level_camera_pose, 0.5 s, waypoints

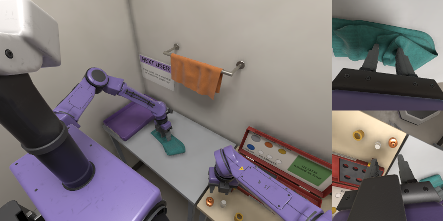R 157 686 280, 0 100 0, -99 0 15, 46. L -56 808 644, 12 99 -13, 70 -17 -70, 40. Base. Camera 1638, -5 68 73, 100 7 0
R539671320500600500401500515046 L486702411512599487570483430040 B500500500

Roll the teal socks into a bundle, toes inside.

L476692422509599491570487430048
